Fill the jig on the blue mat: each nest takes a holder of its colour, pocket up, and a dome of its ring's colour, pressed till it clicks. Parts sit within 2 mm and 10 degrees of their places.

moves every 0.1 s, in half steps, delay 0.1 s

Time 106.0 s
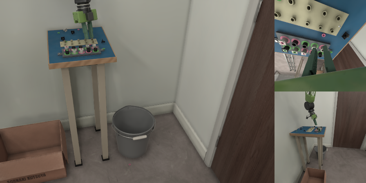C536 R445642554514597479566507575019e404485512

R497522524520478516500
R499520516519480514500
R499520510516484511500
R498516506512490510500
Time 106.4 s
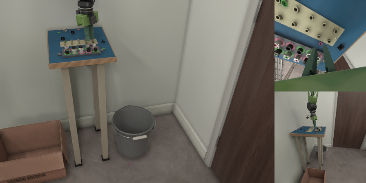C536 R444646559506600493554503584019e409486510

R499512504507494506500
R499506502503496503500
R498502501
hold
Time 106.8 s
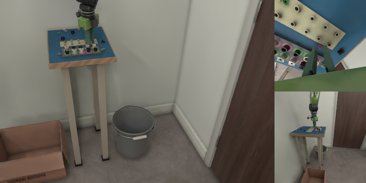C536 R444649560500600500547500588019e411488509

R500500500
hold
hold
R498506499
R498510499
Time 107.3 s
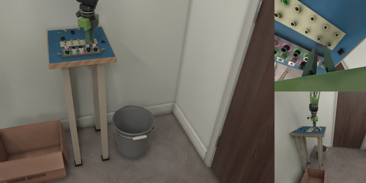C536 R444649560500600500547500588019e411488509

R500514500
R500512500
R500512500
R500510500
